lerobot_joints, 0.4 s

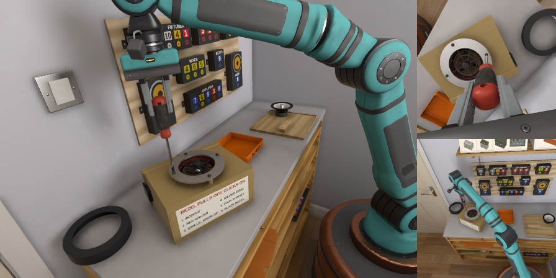R joints -35 21 53 0 106 84, 695 450 1144, 0 0 -100, 75 66 0, 30. Camera 377 824 1301, 43 -78 -46, -90 -43 -10
{"j1.pos": -35.4, "j2.pos": 21.4, "j3.pos": 52.5, "j4.pos": -0.1, "j5.pos": 105.7, "j6.pos": 84.0, "grip.pos": 27}

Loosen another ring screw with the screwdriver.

{"j1.pos": -35.5, "j2.pos": 21.0, "j3.pos": 53.7, "j4.pos": -0.2, "j5.pos": 105.1, "j6.pos": 122.2, "grip.pos": 19}
